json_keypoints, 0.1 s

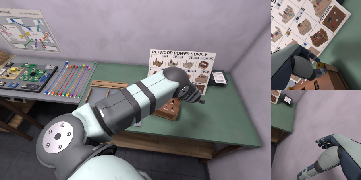R 332 -455 549, 0 0 -100, 100 0 0, 81, tips 13 -10 103, 18 89 104, 3 90 105, -11 90 102. L 638 158 94, 0 0 -100, -84 -55 0, 10, tips 14 -24 104, 14 -54 105, 5 -38 59, -9 -35 51. Base. Head 43 52. Camera 109 50 765, 45 42 -79, 69 -73 0
{"right": {"points": [331.8, -455.0, 669.0, 281.4, -454.7, 549.1, 382.0, -454.8, 549.0], "thumb": [12.5, -10.3, 103.3], "index": [17.8, 89.0, 104.3], "middle": [3.3, 89.6, 105.3], "ring": [-10.5, 89.9, 102.2]}, "left": {"points": [637.7, 158.0, 214.5, 625.2, 150.4, 94.5, 650.1, 166.6, 94.5], "thumb": [13.8, -23.7, 104.2], "index": [13.6, -53.8, 105.1], "middle": [5.1, -38.0, 58.9], "ring": [-8.6, -35.0, 51.4]}, "base": [0.0, 0.0, 0.000], "head": [0.757, 0.906]}

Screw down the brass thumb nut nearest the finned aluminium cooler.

{"right": {"points": [332.0, -454.8, 669.0, 281.5, -454.5, 549.1, 382.1, -454.5, 548.9]}, "left": {"points": [637.9, 158.2, 214.2, 629.5, 153.1, 94.2, 646.3, 164.1, 94.3], "thumb": [13.2, -37.0, 101.7], "index": [15.1, -39.9, 102.2], "middle": [5.1, -38.0, 59.0], "ring": [-8.6, -34.9, 50.8]}, "base": [0.0, -0.1, 0.000]}
